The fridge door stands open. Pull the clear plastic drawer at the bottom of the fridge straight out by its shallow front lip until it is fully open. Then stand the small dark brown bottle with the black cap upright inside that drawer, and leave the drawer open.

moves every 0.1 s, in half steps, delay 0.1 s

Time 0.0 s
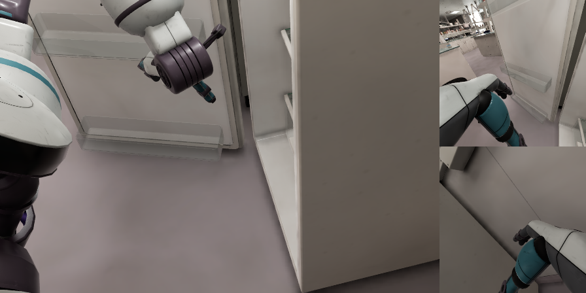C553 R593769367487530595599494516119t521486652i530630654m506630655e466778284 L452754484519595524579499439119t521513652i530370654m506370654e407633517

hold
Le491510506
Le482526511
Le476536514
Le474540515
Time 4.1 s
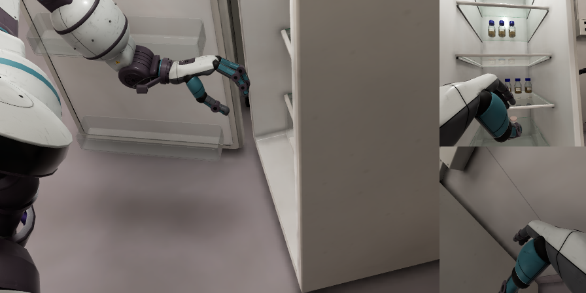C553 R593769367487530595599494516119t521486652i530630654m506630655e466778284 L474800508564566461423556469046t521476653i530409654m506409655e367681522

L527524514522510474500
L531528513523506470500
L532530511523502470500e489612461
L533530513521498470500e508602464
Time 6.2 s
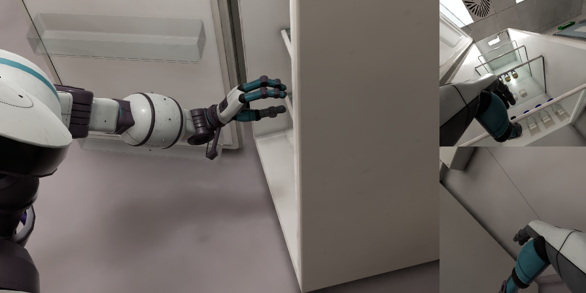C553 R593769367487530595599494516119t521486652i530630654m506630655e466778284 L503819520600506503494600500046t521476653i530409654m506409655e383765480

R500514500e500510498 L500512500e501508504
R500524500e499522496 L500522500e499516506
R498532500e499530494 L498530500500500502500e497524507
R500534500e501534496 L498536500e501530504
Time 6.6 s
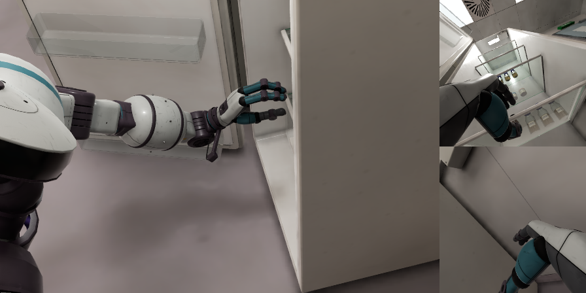C553 R593773367487530595599494516119t521486652i530630654m506630655e466780283 L502823520600507503493600500046t521476653i530409654m506409655e383767480

R500544500e501540496 L498544500e506538501
R500552500500500502500e500544498 L500552500e512544498
R500552502e500544498 L502552500e512544500
R500546502e500544498 L500546500e505540503
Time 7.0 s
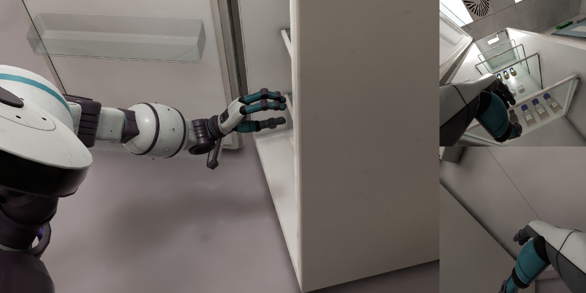C553 R593783367487530595599494516119t521486652i530630654m506630655e466788282 L502833520600507503493600500046t521476653i530409654m506409655e384775480

R498544500e500544498 L500542500e501540504
R498540500e501544496 L500538500e497538505
R500542500e501546496 L500540500e497540505
R500544500e501546496 L500544500e499540504
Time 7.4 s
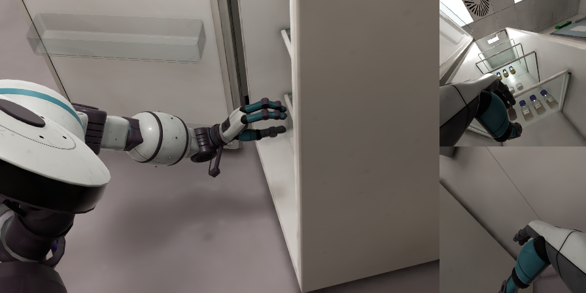C553 R593792367487530595599494516119t521486652i530630654m506630655e466798282 L502841520600507503493600500046t521476653i530409654m506409655e385783481

R500542500e501548496 L500542500e499540504
R502542500e503546495 L500542500e499540504
R500540500e503546495 L500542500e497540507
R500544500e501548496 L500544500e499542504
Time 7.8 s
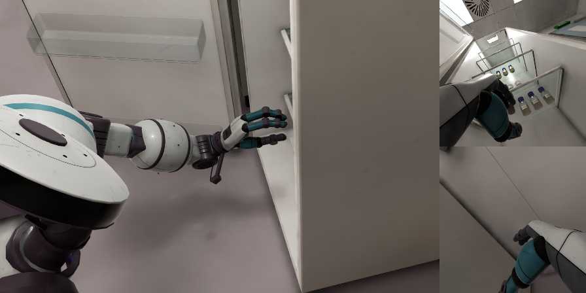C553 R593802367487530595599494516119t521486652i530630654m506630655e466808281 L502852520600507503493600500046t521476653i530409654m506409655e385792482

R500542500e503548495 L500542500e497542505
R500540500e503548495 L500540500e495540507
R500540500e503548495 L500542500e497540507
R500542500e503548495 L500542500e497540507
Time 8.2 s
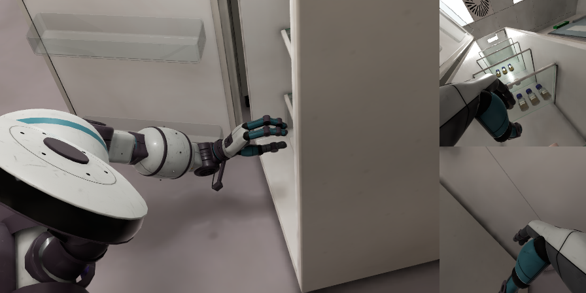C553 R593811367487530595599494516119t521486652i530630654m506630655e467818280 L502861520600507503493600500046t521476653i530409654m506409655e384801483

R500540500e503548495 L500540500e495540507
R500540500e505548495 L500538500e495540507
R500542500e505548495 L502542500e497542505
R500542500e505548495 L502542500e499542504
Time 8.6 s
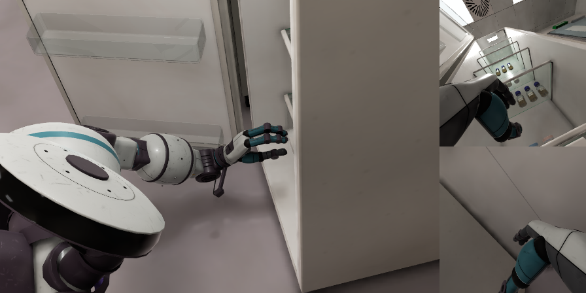C553 R593819367487530595599494516119t521486652i530630654m506630655e467829278 L502868520600507503493600500046t521476653i530409654m506409655e384810484

R500536500e505546495 L502538500e497538507
R500536500e505544493 L500538502e499538506
R502536500e505544493 L500538502e499538504
R500538502e505544495 L502538500e499538504
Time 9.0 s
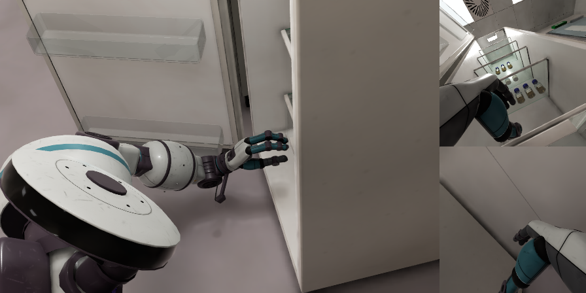C553 R593829367487530595599494515119t521486652i530630654m506630655e468839277 L502878520600507503493600500046t521476653i530409654m506409655e383818485

R500538500e503542493 L502538500e500538502
R500536500e503540493 L500536500e500538502
R500534500e503538493 L500536500e502536502
R500532502e503536493 L500534502e504534501
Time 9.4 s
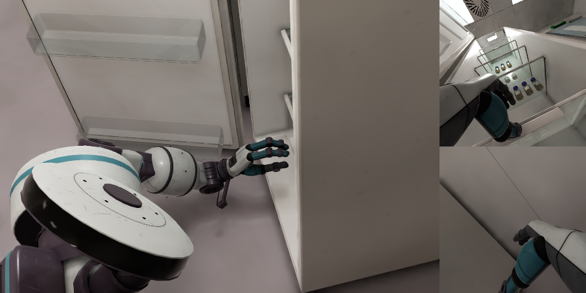C553 R594836367487530595599494515119t521486652i530630654m506630655e469848276 L503886520600507503493600500046t521476653i530409654m506409655e383826486

R500530500500500498500e503532493 L500530500e502532502
R500524500e503530491 L500524500e498526502
R498518500e503518491 L500518500e500520502
R500510500e501508494 L500510500
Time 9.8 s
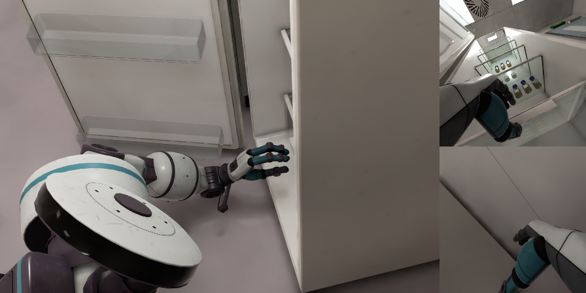C553 R594842367487530595599493515119t521486652i530630654m506630655e469855274 L503892520600507503493600500046t521476653i530409654m506409655e383833486

hold
hold
L519504505500500498500
L538506510
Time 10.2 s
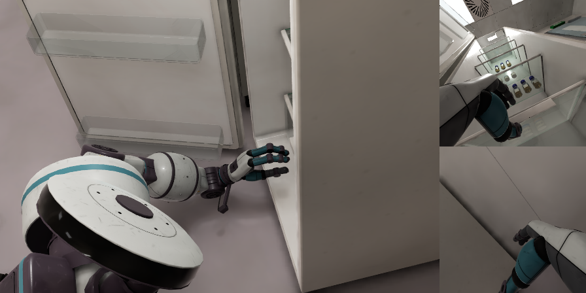C553 R594843367487530595599493515119t521486652i530630654m506630655e470856273 L503893520600507503493600500046t521476653i530409654m506409655e383834487

R500502500 L551504514500502500500
L549502514t500497500i500501500m500502500
L542502509t500494500i500504500m500506500
R500500500 L531504505
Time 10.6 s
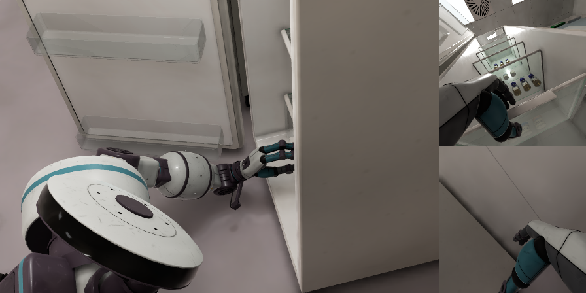C553 R594843367487530594599493515119t521486652i530630654m506630655e470856273 L513893523600506502494600500044t521474653i530409654m506410655e393837486

L519502505t500496500i500504500
R500502502 L517504503498500502500t500496500i500504500
L517504503i500504500m499502502
Lt500496500i500504500
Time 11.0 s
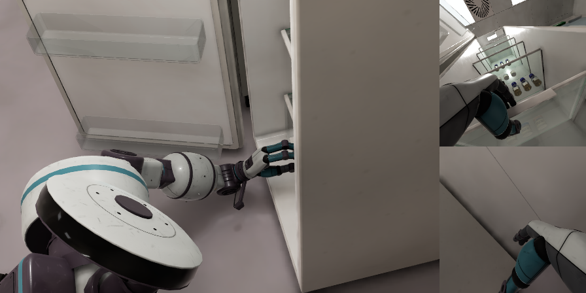C553 R593843367487530595599493515119t521486652i530630654m506630655e470856273 L514893523600505503495600500034t522469653i530414654m506414653e396838485

Lt500496500i500504500
L517504503t500496500i500504500
Lt500496500i500504500
Lt500496500i500504500
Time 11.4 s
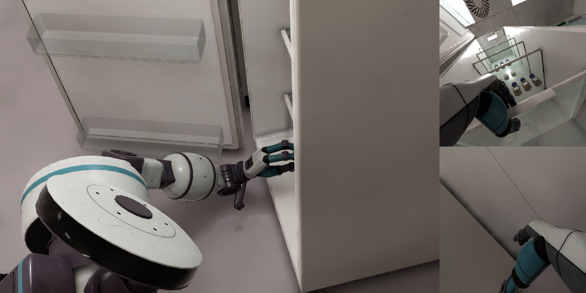C553 R593843367487530595599493515119t521486652i530630654m506630655e470856273 L514893523600504503496600501027t522464653i530419654m506414652e396838485

Lt500496500i500504500m500497502
Lt500496500i500499500
Lt499496500i500499500
Lt499496500m499496503
Lt500496499i500505499m499498502
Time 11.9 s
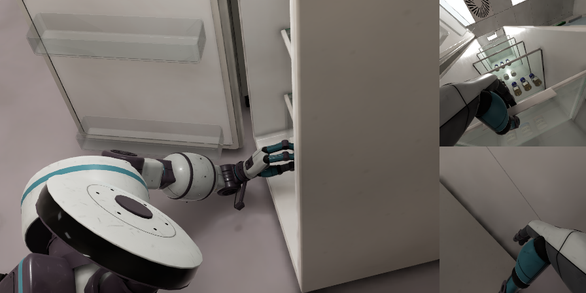C553 R593843367487530595599493515119t521486652i530630654m506630655e470856273 L514893523600505503495600500023t522459653i530419655m507413652e396838485

Lt502484494i500513496m499502501
Lt503473489i500520493m500506500
Lt503471488i500522492m500507500
hold
Lm500501501
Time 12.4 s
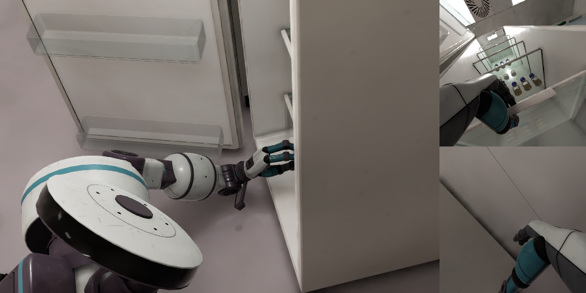C553 R593843367487530595599493515119t521486652i530630654m506630655e470856273 L515894523600505503495600500015t522455652i530421654m507418651e397838485

hold
hold
L493500497
L472500493
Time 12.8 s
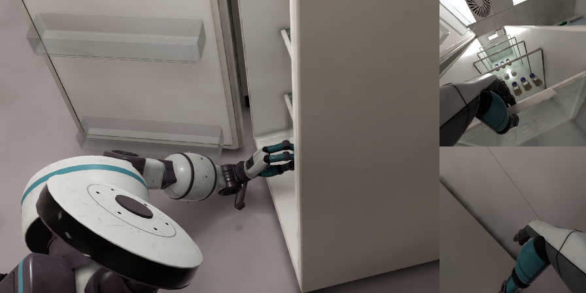C553 R593843367487530595599493515119t521486652i530630654m506630655e470856273 L515894523600504503496600499015t522455652i531421654m507419651e397838485

L443500487
L422500483
L411500481
L405500480
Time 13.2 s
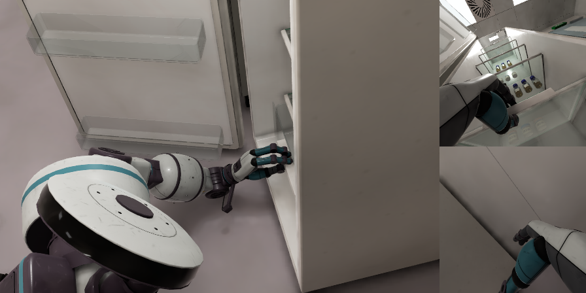C553 R593843367487530595599493515119t521486652i530630654m506630655e470856273 L503894521600505503495600499015t522455652i531421654m507418652e387836486

L403500480
L403500480
L407500479
L411500481
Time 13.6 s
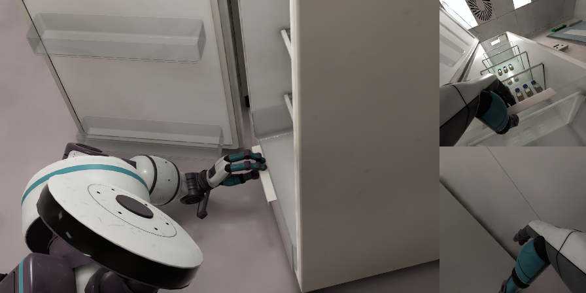C553 R593843367487530595599493515119t521486652i530630654m506630655e470856273 L483894517600506503494600499015t522455652i531421654m507418652e373831486

L424502485
L439502486
L456500489
R500500500 L468500493
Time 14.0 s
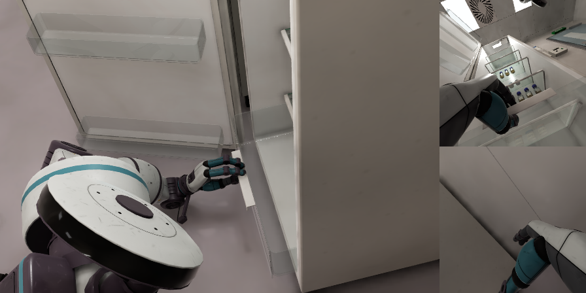C553 R593843367487530595599493515119t521486652i530630654m506630655e470856273 L469894514600505503495600499015t522455652i531421654m507418652e363827485

L483500497
hold
hold
hold
L493500497t504473489i498523492m500502499
